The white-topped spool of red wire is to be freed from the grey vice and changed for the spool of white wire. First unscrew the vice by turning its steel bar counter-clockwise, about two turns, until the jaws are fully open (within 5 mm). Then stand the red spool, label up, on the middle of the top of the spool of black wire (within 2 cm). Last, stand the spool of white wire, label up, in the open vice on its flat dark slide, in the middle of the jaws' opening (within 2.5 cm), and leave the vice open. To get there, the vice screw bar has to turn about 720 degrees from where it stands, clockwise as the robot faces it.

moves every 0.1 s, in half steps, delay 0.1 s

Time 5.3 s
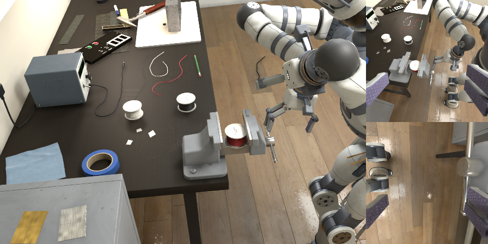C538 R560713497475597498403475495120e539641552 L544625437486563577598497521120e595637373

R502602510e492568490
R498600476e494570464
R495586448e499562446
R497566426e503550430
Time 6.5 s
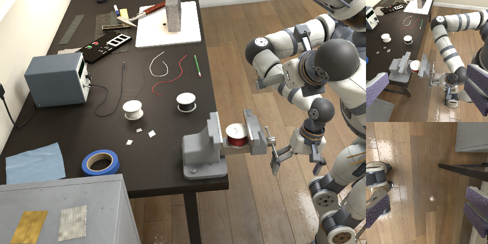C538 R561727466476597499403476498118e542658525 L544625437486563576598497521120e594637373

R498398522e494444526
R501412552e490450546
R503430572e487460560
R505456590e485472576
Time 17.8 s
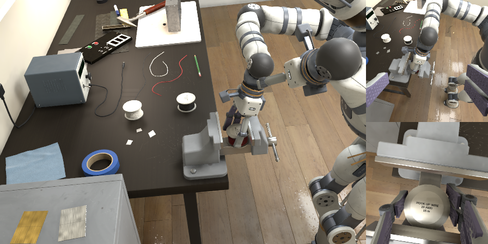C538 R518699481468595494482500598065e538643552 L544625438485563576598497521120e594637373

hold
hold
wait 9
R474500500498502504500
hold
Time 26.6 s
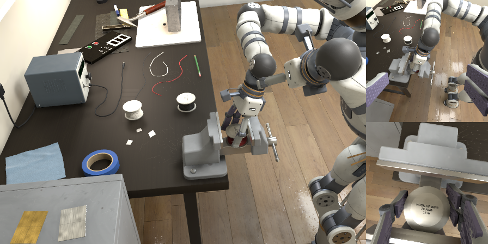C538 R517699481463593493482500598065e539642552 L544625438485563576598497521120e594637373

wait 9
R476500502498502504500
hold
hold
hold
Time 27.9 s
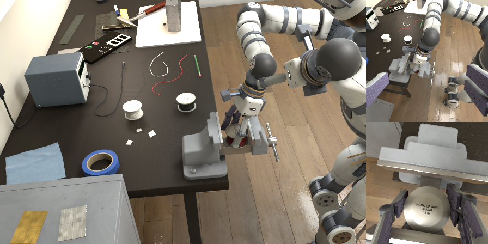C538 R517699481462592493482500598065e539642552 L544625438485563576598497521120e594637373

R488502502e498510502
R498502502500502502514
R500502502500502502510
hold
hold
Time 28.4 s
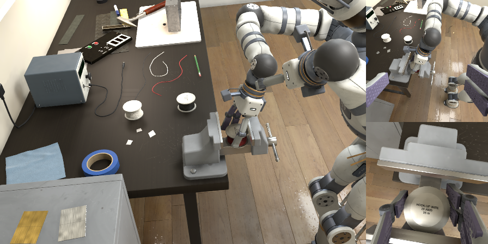C538 R517699481461592493482500598065e538643552 L543625437486563576598497521120e594637373

R500500500
hold
R502498500
R508500500
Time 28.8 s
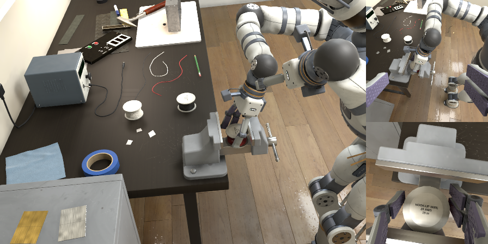C538 R517699481461592493483500599076e538643552 L544625438486563576598497521120e594637373

R512500498498500502500
R510500498
hold
hold
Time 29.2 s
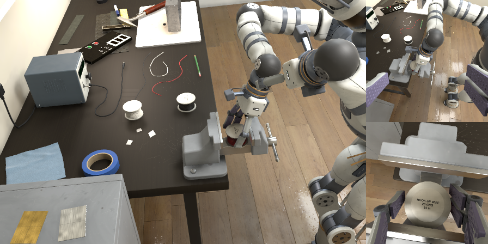C538 R518699481460591493483500599076e538642552 L544625438486563576598497521120e594637373

R500500500500500500460
R500500500500500500460
R500500500500500500460
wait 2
R500500500500500500460
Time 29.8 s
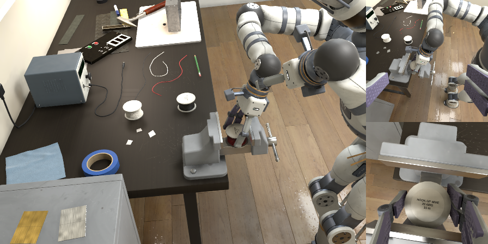C538 R518699481460591493483500599066e538642553 L544625438486563576598497521120e594637373

R500500498500500500490
R500500498500500500490
R500500498500500500490
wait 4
R494500498
R488500498
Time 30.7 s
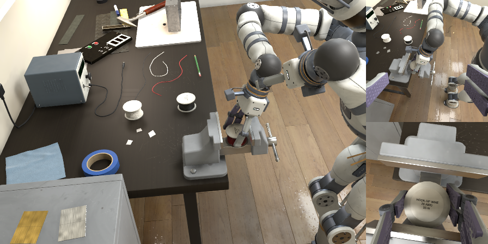C538 R518699481459591493483500599065e538642552 L544625438486563576598497521120e594637373

R484500498
R480500498
hold
hold
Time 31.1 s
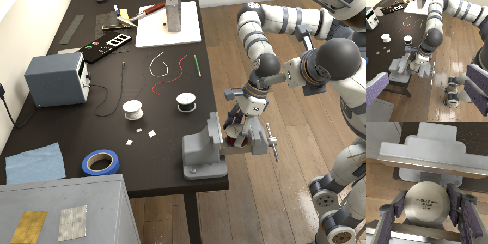C538 R518699481460592493482500598066e539642552 L544625438486563576598497521120e594637373

hold
R478500498
R476500498
R474500498
R472500498
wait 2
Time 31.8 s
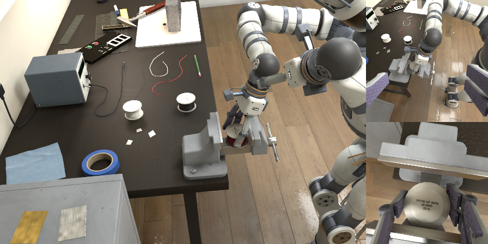C538 R518699481461592493482500598066e539642552 L544625438485563576598497521120e594637373

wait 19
R476500500
R474500500
hold
hold
R474500500
hold
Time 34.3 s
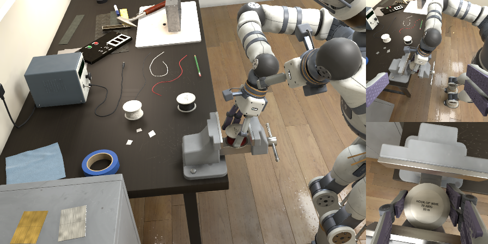C538 R518699481461592493482500598066e538642552 L544625438485563576598497521120e594637373

hold
R474500500
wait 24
R474500500
hold
R480504500
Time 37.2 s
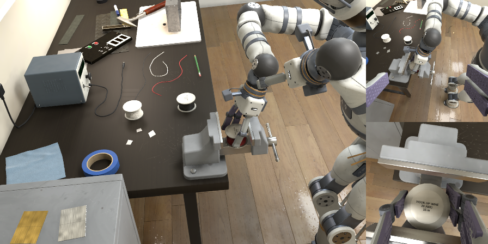C538 R516699481460591492482500598065e538642552 L544625438486563576598497521120e594637373

hold
hold
hold
R500480502
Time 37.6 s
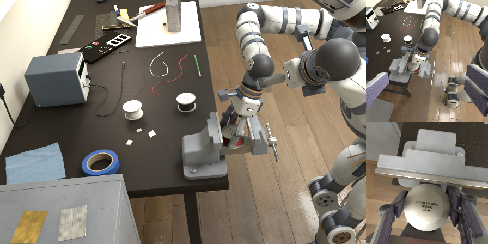C538 R514699481460592493483500599065e538642552 L544625438486563576598497521120e594637373

R506456504e504484504
R506422508
R498402516
R486404532e516450526
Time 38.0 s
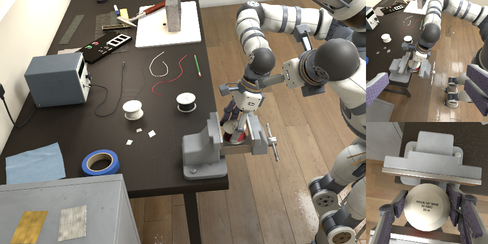C538 R516692481461592492484501599065e539640553 L544625438486563577598497521120e595637373

R475424552502502500500e514468542
R461458574500506500500e509494560
R451492591500510500500e509510572
R445512599500510500500e511520578
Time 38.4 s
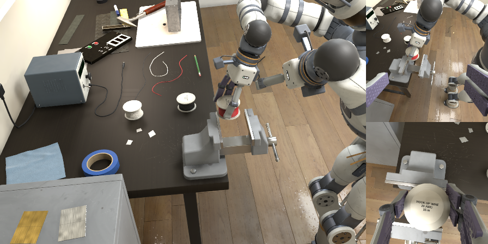C538 R511677491460591493484500599065e542633561 L544625437486563577598497521120e595637373

R445516601502510500500e515520574
R447520601502510500500e517524570
R445516601502512502500e521516564
R447518597500512500500e521518558
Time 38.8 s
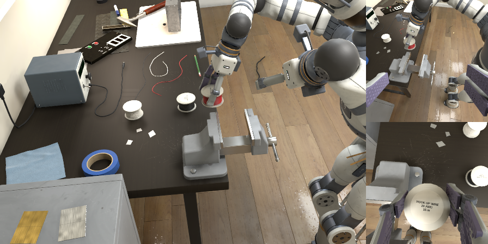C538 R499681513460591496492500600065e546638579 L544625437486563577598497521120e595637373

R449514591500510500500e519518548
R459512574502508500500e514518534
R469506554502506502500e512508524
R484504528
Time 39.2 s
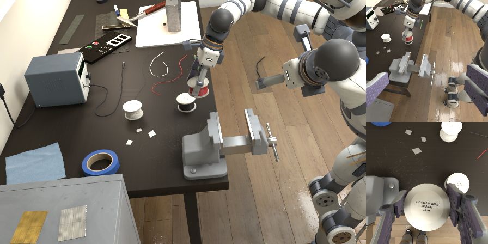C538 R490684529460592499498500600065e549641587 L544625438486563576598497521120e595637373

hold
hold
hold
hold
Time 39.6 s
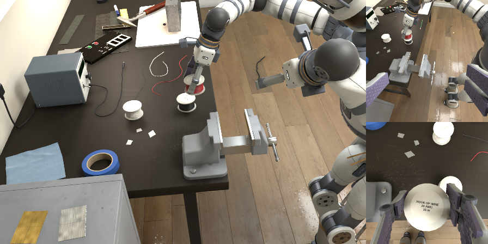C538 R488684532459591500499500600065e549641588 L544625438486563576598497521120e594637373

hold
R492500518
R482502538
R469506562
R463510574
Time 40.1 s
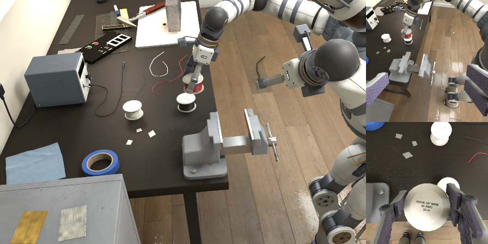C538 R487684535459591500499500600065e550641589 L544625437486563576598497521120e594637373

R463526570e514524526
R471544556
R484560532
R494566514
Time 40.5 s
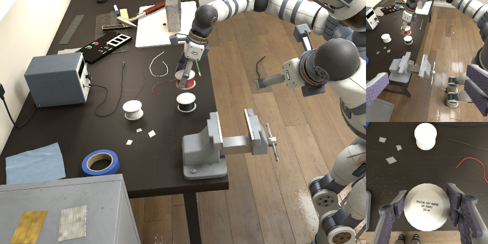C538 R480689548460592499499500600065e552645594 L544625438486563576598497521120e595637373

R500560502
R500552500
R500538500e500522502
R500528500500500500530
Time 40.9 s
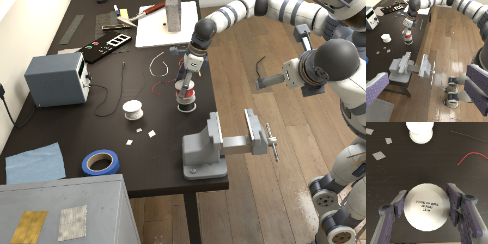C538 R479702550459591500499500600065e553651595 L544625438486563576598497521120e595637373

hold
hold
R500502500
hold
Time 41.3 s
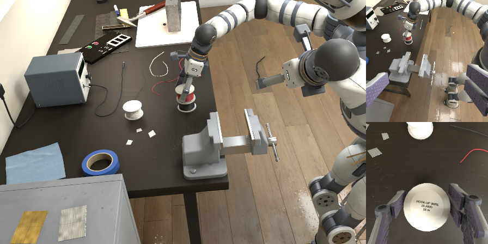C538 R479705550459591500499500600083e553652595 L544625438486563576598497521120e595637373

hold
hold
hold
R504476500
R506450500
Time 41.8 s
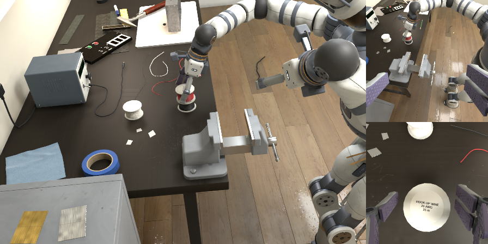C538 R479705550459591500499500600096e553652595 L544625438486563576598497521120e595637373

R498424498500500502500
R484422496500500504500
R444450491500498516500e486490480
R408488489500498530500e478516474
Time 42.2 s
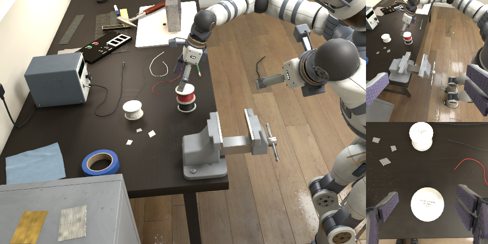C538 R477691549457590499499500600096e553646595 L544625438486563576598497521120e595637373

R386516487500498540500e472532468
R382516485500498544500e474530466
R386518485500498542500e476532462
R392520487498498542500e476536460
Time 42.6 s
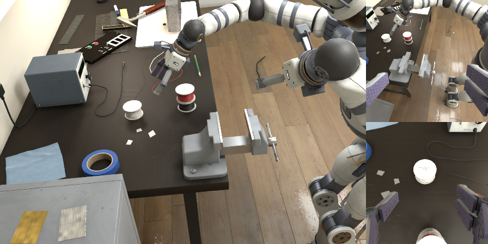C538 R456693546437577498497500600096e548650588 L544625438486563576598497521120e595637373

R410516491498500536500e480532464
R436512493500500528500e486528472
R466506496
hold
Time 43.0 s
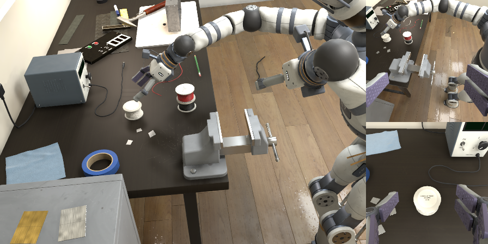C538 R440696545423563497497500600096e543656580 L544625437486563576598497521120e594637373

R498502500500500504500
hold
hold
hold
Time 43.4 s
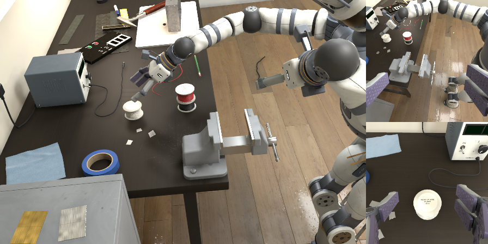C538 R439696544421562497497500600096e543657579 L544625438486563576598497521120e595637373

R494516500
R488534502
R482550502
R480554502
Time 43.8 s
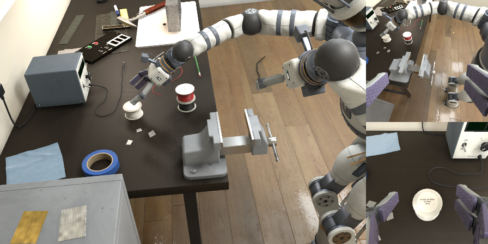C538 R437700545421562497497500600096e542658578 L544625437486563576598497521120e595637373

R478556500
R476554500
R478544500
R482536498
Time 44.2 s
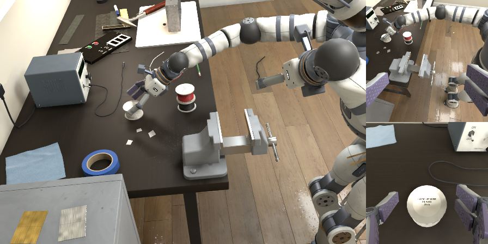C538 R433710545421562497496500600096e541663571 L544625438486563576598497521120e595637373

R490520500
R496510500
hold
R500500500500500500460
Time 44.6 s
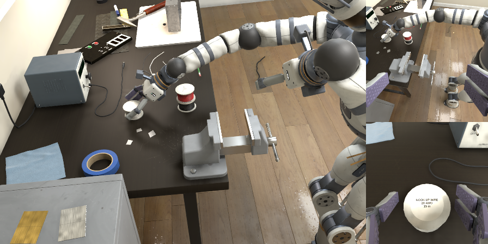C538 R431714545421562497497500600096e540666567 L544625438486563576598497521120e595637373

R500500500500500500460
R500500500500500500460
R500500500
R500500500500500500460
R500500500500500500460
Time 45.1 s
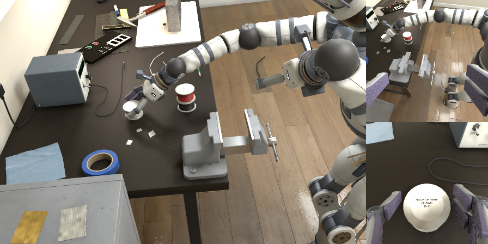C538 R431714545421562497497500600077e540666567 L544625438486563576598497521120e595637373

R500500500500500500490
R500500500500500500490
R500500500500500500490
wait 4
R510480490e504494518
R522458480500498500500e508482536
R536428468500496500500e511464548
